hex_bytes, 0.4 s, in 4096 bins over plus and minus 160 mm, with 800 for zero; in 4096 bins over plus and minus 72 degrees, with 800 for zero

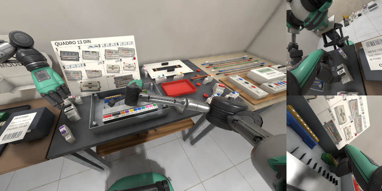R -22 400 410, 31 88 37, -30 -28 91, 10, tips 15 29 124, 15 64 125, 7 44 67, -10 42 60, -22 41 55. L -338 311 254, 0 100 1, -66 -1 75, 34, tips 15 -13 124, 15 -80 126, 6 -43 74, -10 -40 66, -21 -39 60. Base. Head -9 38. Camera 426, 2 72 70, 100 -2 0

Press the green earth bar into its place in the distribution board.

7AD8327497FF8117FDE4F8008008008008008008018008298017FD8298037EF826800800800800800800A39800800800800800800800800800800800800800800800800800800800800
